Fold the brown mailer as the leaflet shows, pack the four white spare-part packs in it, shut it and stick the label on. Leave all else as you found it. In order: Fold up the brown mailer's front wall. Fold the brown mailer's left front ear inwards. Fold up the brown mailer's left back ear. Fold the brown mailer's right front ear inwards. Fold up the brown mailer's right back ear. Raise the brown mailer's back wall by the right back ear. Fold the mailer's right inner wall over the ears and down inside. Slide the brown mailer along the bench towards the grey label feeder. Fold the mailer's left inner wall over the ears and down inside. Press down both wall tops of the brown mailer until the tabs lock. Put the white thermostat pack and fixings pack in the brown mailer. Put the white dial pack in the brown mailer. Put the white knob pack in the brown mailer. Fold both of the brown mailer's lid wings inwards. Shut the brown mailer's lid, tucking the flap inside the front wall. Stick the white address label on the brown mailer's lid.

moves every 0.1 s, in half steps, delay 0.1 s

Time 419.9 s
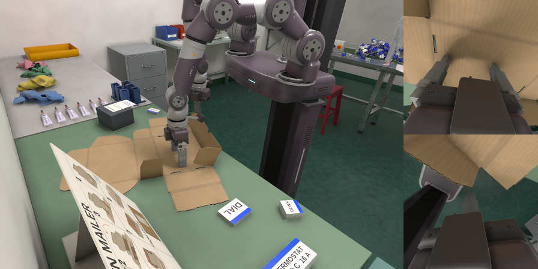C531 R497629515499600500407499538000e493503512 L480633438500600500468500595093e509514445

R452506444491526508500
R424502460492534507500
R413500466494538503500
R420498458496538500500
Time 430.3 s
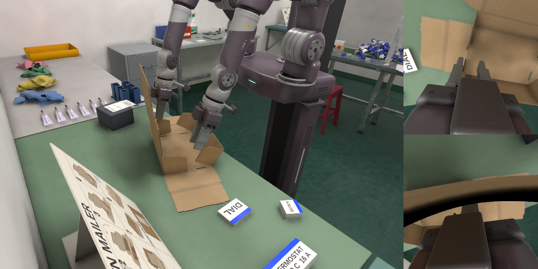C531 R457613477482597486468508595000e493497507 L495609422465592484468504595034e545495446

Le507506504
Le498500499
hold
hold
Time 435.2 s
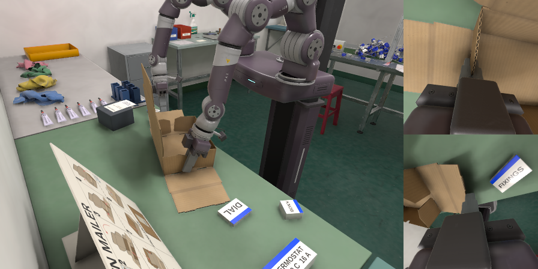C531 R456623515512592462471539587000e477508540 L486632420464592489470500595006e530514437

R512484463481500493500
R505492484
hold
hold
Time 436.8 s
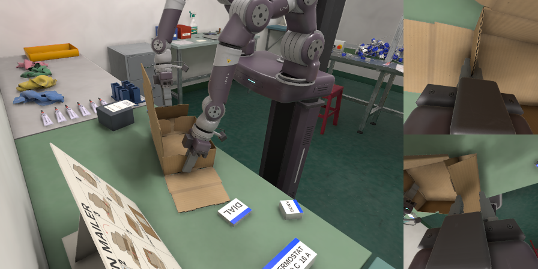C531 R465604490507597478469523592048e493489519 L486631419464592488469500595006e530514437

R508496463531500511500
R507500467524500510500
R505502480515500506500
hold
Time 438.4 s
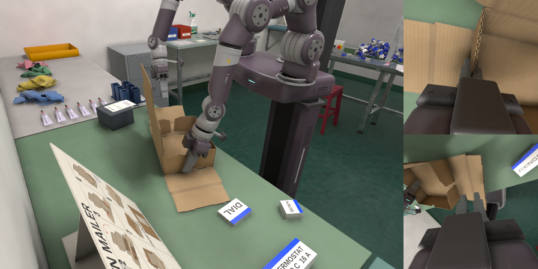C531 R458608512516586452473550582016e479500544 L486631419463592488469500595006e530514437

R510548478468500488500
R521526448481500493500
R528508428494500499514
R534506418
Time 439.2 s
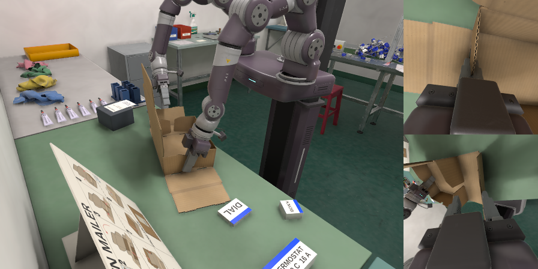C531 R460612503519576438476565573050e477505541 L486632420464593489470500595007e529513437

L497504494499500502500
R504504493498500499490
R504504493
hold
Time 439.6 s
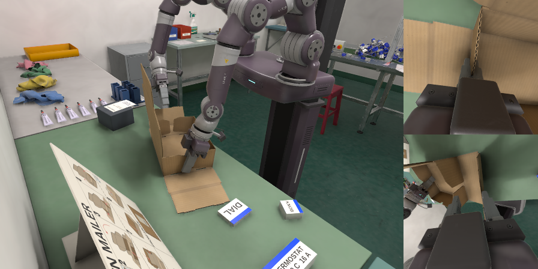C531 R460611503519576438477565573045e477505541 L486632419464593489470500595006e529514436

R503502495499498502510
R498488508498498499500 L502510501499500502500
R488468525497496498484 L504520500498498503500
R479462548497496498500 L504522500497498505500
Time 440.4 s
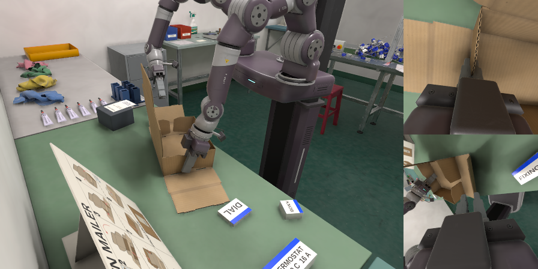C531 R454607517522574436476568570016e475507553 L486632419464593489469500595007e529514437

R499568506
R502550497
R504522498
hold
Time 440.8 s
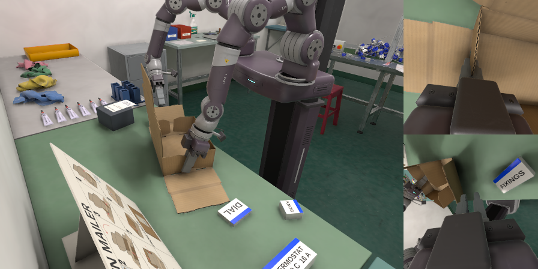C531 R453619519522574436476568570016e472515554 L486632419464593489469500595007e529514437

R501498498
hold
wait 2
R500498496
hold
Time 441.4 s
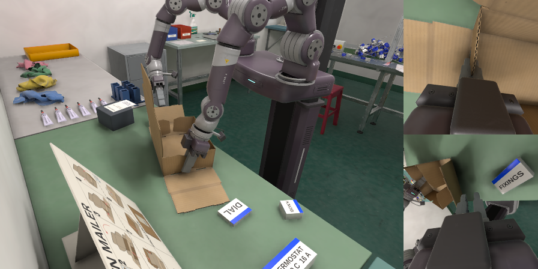C531 R453619519522574436476567570016e472515554 L486632419464593489469500595007e529514437

hold
hold
R513520461500500500484
R527540426
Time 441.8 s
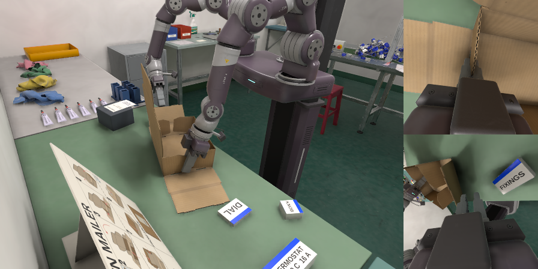C531 R454620516522574436476567570011e472516552 L486632419464593489469500595007e529514437

R529544418
R525534429
R522516443
R517496452
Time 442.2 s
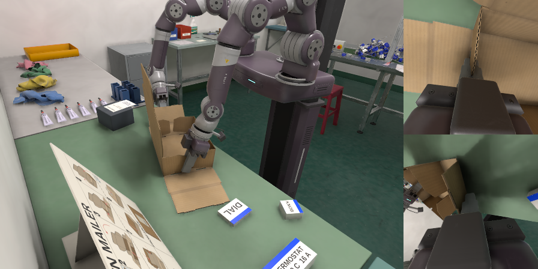C531 R459627501522574436476567570000e472521540 L486632419464593489469500595007e529514437

R517472452
R517458447
R514468460500500500500
hold
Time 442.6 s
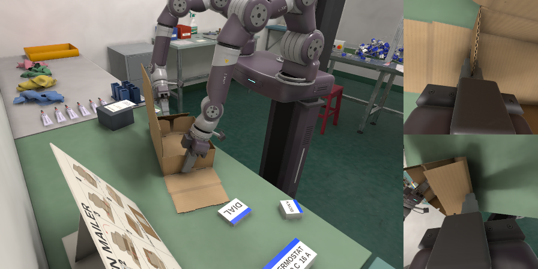C531 R462620494521575437476567571000e475514535 L486632419464593489470500595007e529514437

hold
hold
hold
R498500508
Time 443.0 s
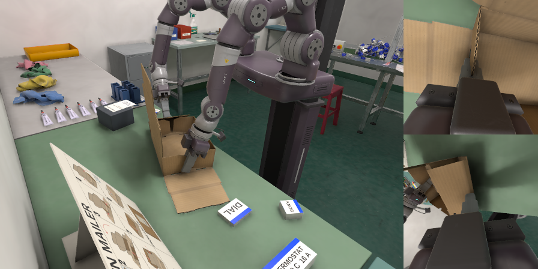C531 R462620493521574437476567571000e475514535 L486632419464593489470500595007e529514437

R490500529500500500500
R485516542506500501500
R484534544514498504500
R489546531518500506500
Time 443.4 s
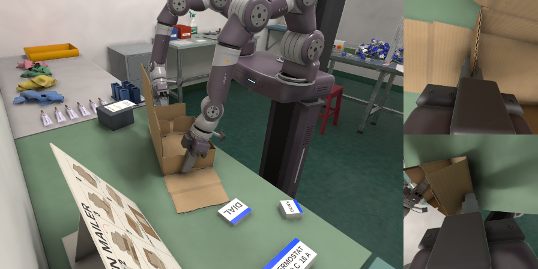C531 R459624501521577440476563574000e474516539 L486632419464593489469500595007e529514437

R494546515517500507500
R500530504511500504500
hold
R500500500502500501500
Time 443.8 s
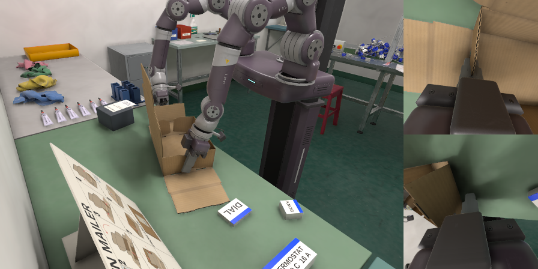C531 R459630503518582446474557578000e473519538 L486632419464593489469500595007e529514437

hold
hold
hold
R503502490489500496500
R507504481475500492500
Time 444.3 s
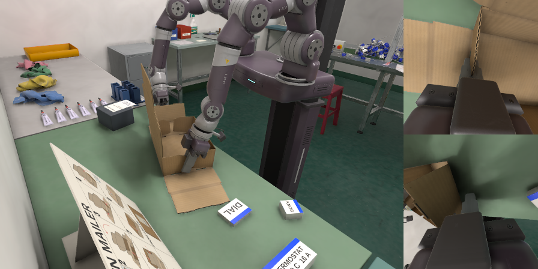C531 R459630503519581444474559577000e473520538 L486632419464593489469500595007e529514437

R509504473469500489500
R511498469471500490500
R511488474481500493500
R509474477
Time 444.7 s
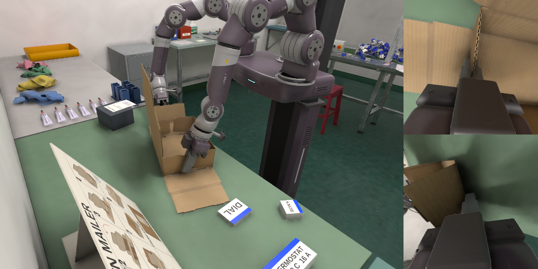C531 R460630497524567430479574564000e471527541 L486632419464593489469500595007e529514437

R511460469
R512454463
R509470473
R504490489
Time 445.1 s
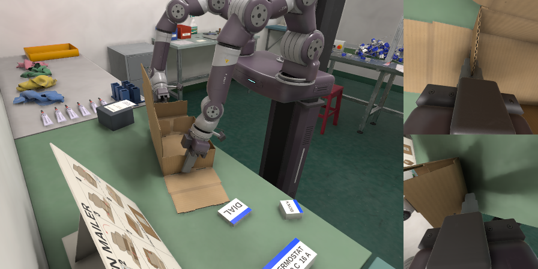C531 R462622492524567429479574563000e473520537 L486632419464593489469500595007e529514437

hold
hold
R506486482500500500512
R511472469502500501534
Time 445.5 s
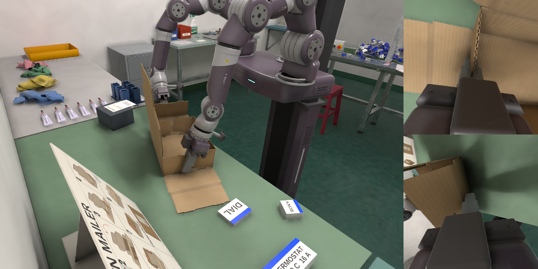C531 R463621491524567429479575563006e474519536 L486632419464593489469500595007e529514437

R511466465508502502500
R511470469515500506518
R509478468523500509500
R510490467529500510500
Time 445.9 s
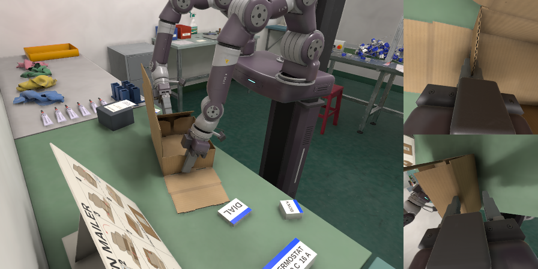C531 R465615484521575437476567571052e479509529 L486632419464593489469500595007e529514437

R510496467535500511500
R510500471537500512500
R508504475537498512500
R507506476537498512497
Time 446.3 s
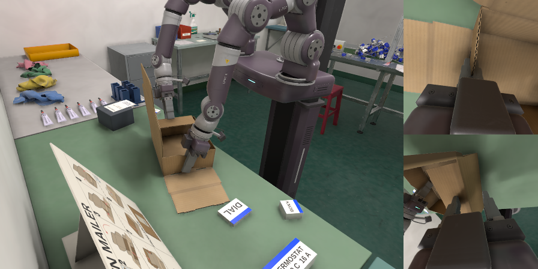C531 R468615478514590459472543586052e486502517 L486632419464593489469500595007e529514437

R506508482538500515500
R504510489538500515497
R505512491537500512500
R503512495533500510500
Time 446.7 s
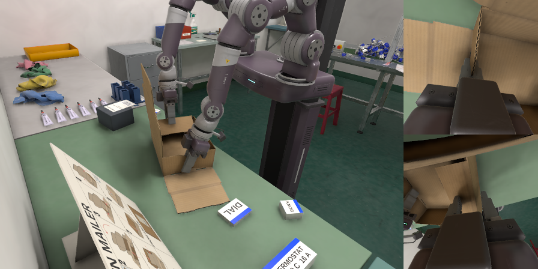C531 R469616475505599486469515594046e491499505 L486632419464593488469500595007e529514437

R501510498521500508500
hold
hold
hold
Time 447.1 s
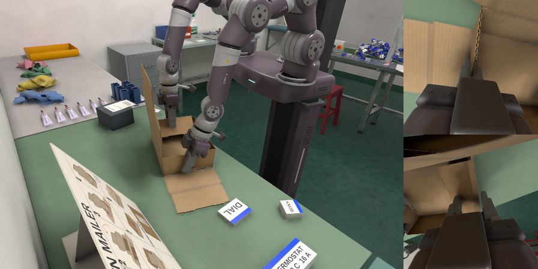C531 R469617475501600495469505595046e493500501 L486632419464593488469500595007e529514437

R500508504496500511500
R500512504489500523497
R501516505480500526500
R501518505476500525500
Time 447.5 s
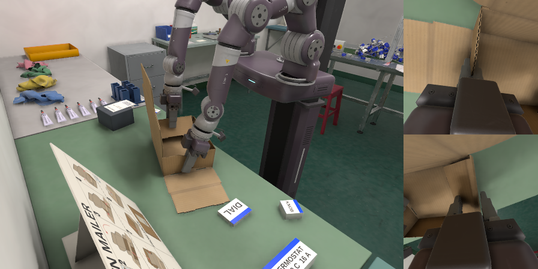C531 R469619475487598487468509594043e495499501 L486632419464593489469500595007e529514437

R501518505474500524500
R501518505478500522495
R499516506488502521500
R498516508497504521495
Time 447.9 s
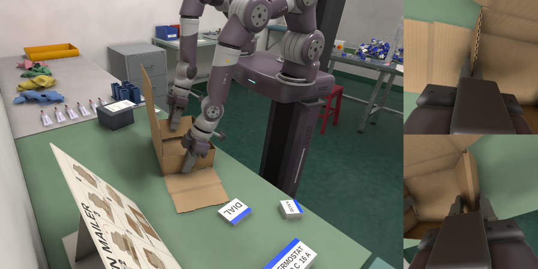C531 R469623476470591472466518592038e495503501 L486632419464593489469500595007e529514437

R498516508505506519500
R498514508514506515494
R498512508516504512500
R498510508516504509492
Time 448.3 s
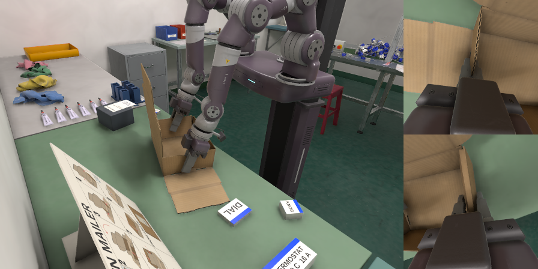C531 R469625477459589479467507594027e498506496 L486632419464593489469500595007e529514437

R496508507512502507500
R497508505509500505492
R498508503
R499508502 L505522499
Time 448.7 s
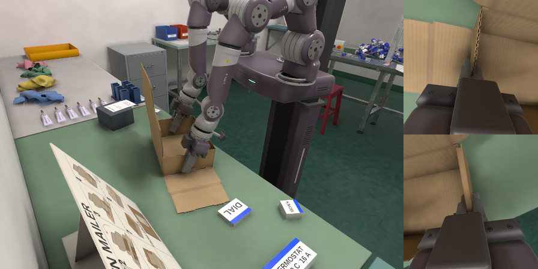C531 R468626478456588484468501595014e500507493 L486632419464593488469500595007e529514437

R499514502 L505516499
R499518502 L505510499498500503509
R501524503
R501530503 L504508500
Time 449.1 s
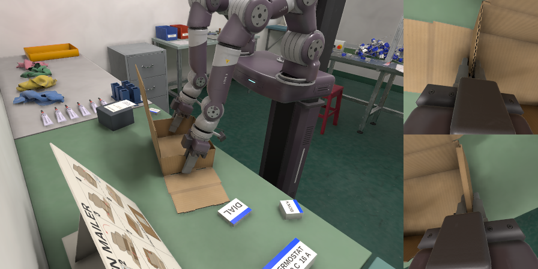C531 R468627478455588484468501595014e500508493 L486632419464593488469500595015e529514437

R502532504
R501532505
R501528505
R501526505
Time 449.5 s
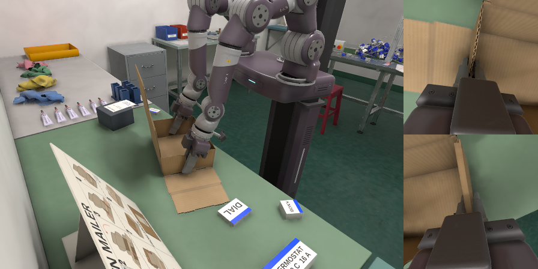C531 R468629478455588484468501595014e499510493 L486632419464592488469500595016e530514437

R501526505
R501528505500500500506
R501528505502500501500
R499526506505500503512
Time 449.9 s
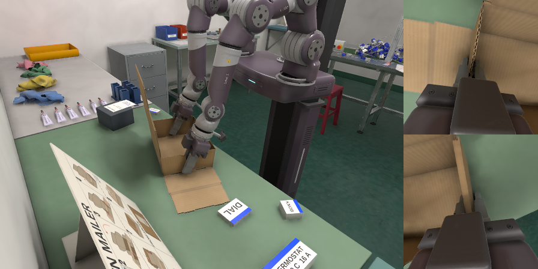C531 R469630478457589486468500595020e499510493 L486632419464592488469500595016e530514437

R497524510508500507500
R494524510510500511500
R494524510511500513500
R494522510509500512500
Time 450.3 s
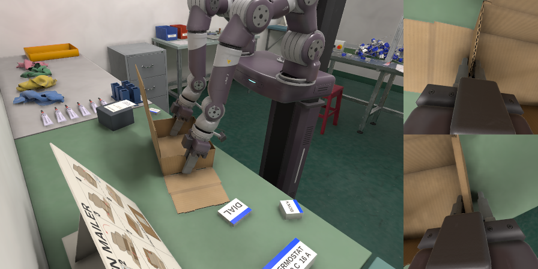C531 R469630479457590492468493595032e500510491 L486632419464592488469500595016e530514437

R496518507504500509500
R496512502496500507500
R498504496487500506500
R499498490482500503500
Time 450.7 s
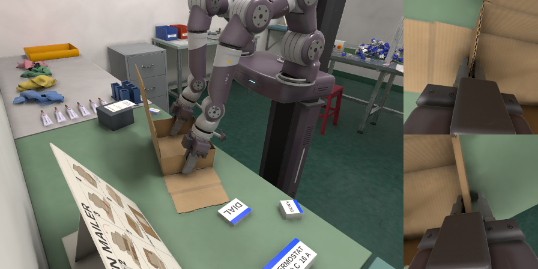C531 R469630479457590491468495595032e500510492 L486632419463592488469500595016e530514438

R500498493485500503500
hold
hold
hold
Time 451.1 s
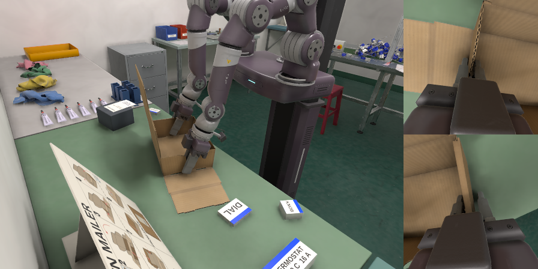C531 R468629478456589485469500595032e499510493 L486632419464592488469500595016e530514437

R500494500499500502494 L503504502501500503514
R500488500499500502476 L503498502
R500488500 L503476502498500503500
L502450501495498501500
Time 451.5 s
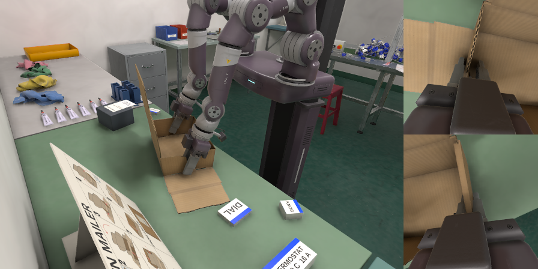C531 R468628478456589485469500595013e500508493 L486630419463592488469500595030e531512438

L502428501
L502420504496500500500
L501430503497500498500
R499500502 L498444499498498496470
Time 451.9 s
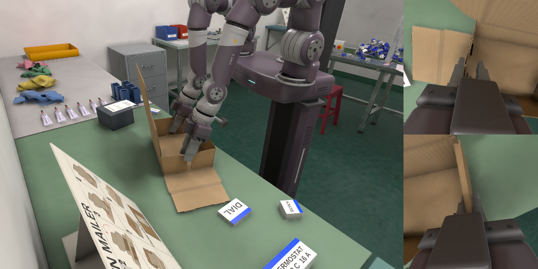C531 R468627478456588485469500595013e500508493 L487614419463592484468503595030e537500442

R482500511500498500500 L491472483500498493500
R467500520500496500500 L487494467502498489500
R461500523 L483508458504496486500
R462498522497498501500 L482510455505496484500
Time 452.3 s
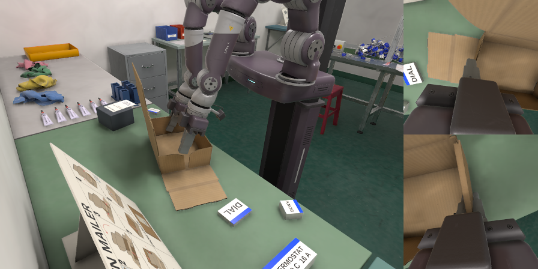C531 R463627481456589485466500594013e495508497 L484612413471594485467505594000e529495436

R464498523497498501500 L486514452505496484500
R463498524497498501500 L491524448506496482500
R461498528499498502500 L497534450508496482500
R458500529499496502500 L506544455508496482500
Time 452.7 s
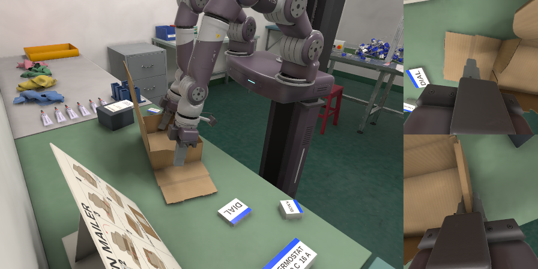C531 R455627486456588483465500594013e490508502 L482616403483598488465505593000e522498429

R457500526 L513548459508496482500
R457498526498498499500 L515550462508496482500
R467498520 L514550469508496486500
R484498512 L510544478505498491500
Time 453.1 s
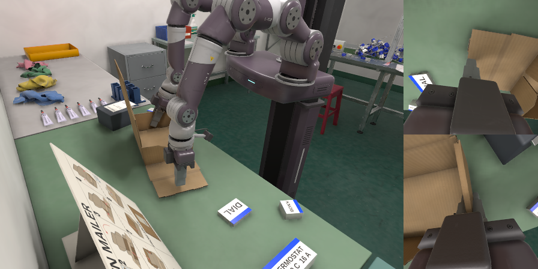C531 R445628492457588482462500593013e483509510 L485629394498600497462503593000e518514419

R498498503499500502500 L509536489503500495500
L505524496
R502498501 L499516506
L492512521
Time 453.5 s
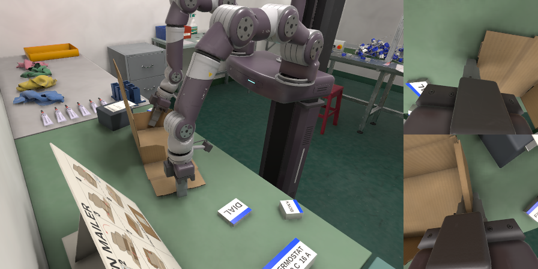C531 R445627492456588482462500593013e483509510 L486634392500600498463502593000e517519417

L488512528
L492512525
hold
hold
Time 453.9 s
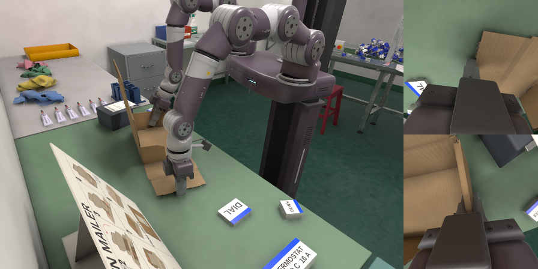C531 R445628492456588483462499593013e483510510 L485634394501600496463504593000e516519418

L496512519
L497508517510498503500
L498500515523498509500
L499492513531500514500
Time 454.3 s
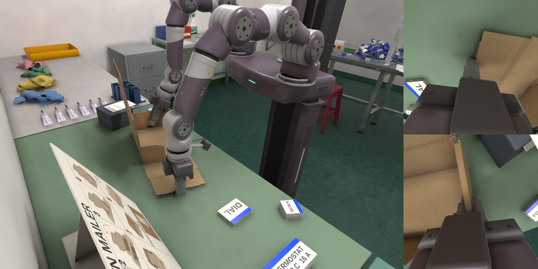C531 R444628493457588483462500593013e482510511 L484634394499600503462497592000e517519417

L497486512533500515500
L497478512531500514500
L497472517529500514500
L494470522525498512500
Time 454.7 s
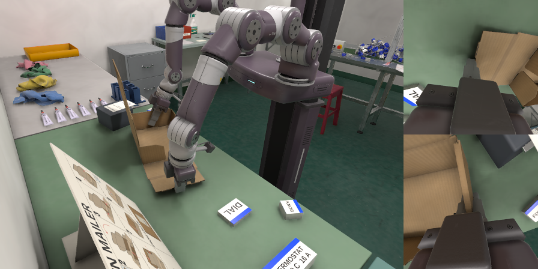C531 R444628493456588483462500593013e483509511 L484630396489597524464474590000e522519411

L492468530526498511500
L488468537526500511500
L484472547528500512500
L486478540524498510500
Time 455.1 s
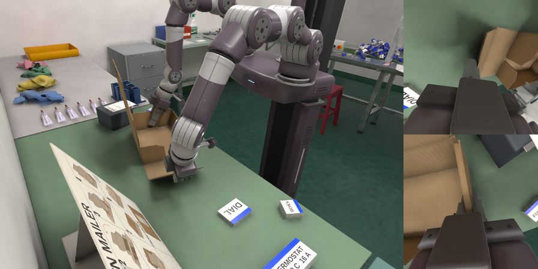C531 R444628493457589483462500593013e483509511 L482624400483591539466458584000e524518409

L491486523
L498494508503500502500
hold
hold
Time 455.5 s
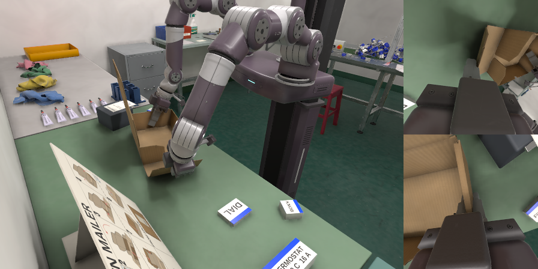C531 R444628492456588482462500593013e483510510 L480622404480587546467450580000e524519408

L496502519508494514500
L490508533514486527500
R503496499498500499500 L488518537516482532500
L488524540517482531510
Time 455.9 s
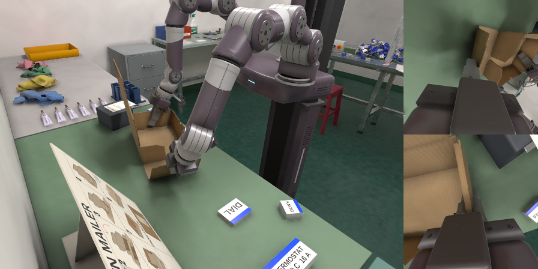C531 R445628492457588482462500592013e483509510 L478624408464578551470439573000e526521407

Re502500501 L489512531517482531508e507528483
R501498498 L493496524514482527540
L493486524513484521540
L492486525510490515500
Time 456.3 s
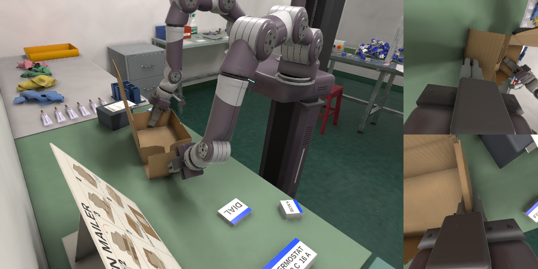C531 R444628492457588482462500592013e483509510 L476624414444564553474426562036e528524404

L493490519506494510500
hold
hold
L501498503
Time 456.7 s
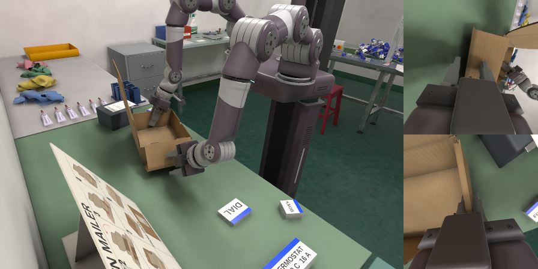C531 R444628492457588482462500592013e483510510 L475623416440560553476423559045e528524405

hold
hold
hold
L494494522499502497511
L488486540497504494509
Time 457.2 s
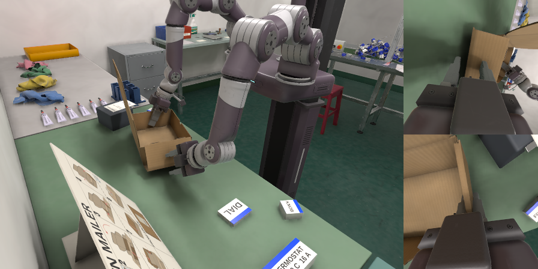C531 R444628492457588482462500592013e483509510 L475623416440560553476423559045e528524405

L484476547493508489500
L484470547487512483500
L485470542483514478500
L486474540477514475500
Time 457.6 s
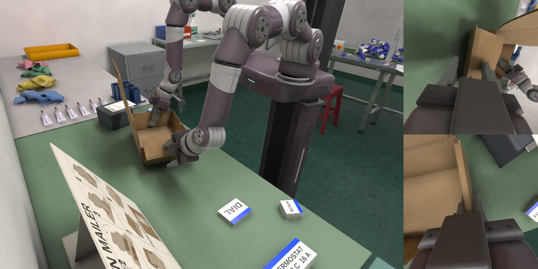C531 R445628492457588483462500592013e483510510 L472618425450569552473430566054e522513415

L485484538474512473500
L489496535474510473497
L492502530473508475500
L493506524471508474500
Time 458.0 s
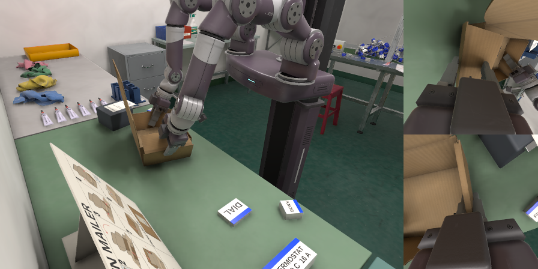C531 R445628492457588482462500592013e483510510 L469615432468585541467449580051e516505427

L494506518473506475500
L496510514472504477496
L498512511471504478500
L500514507469502477496
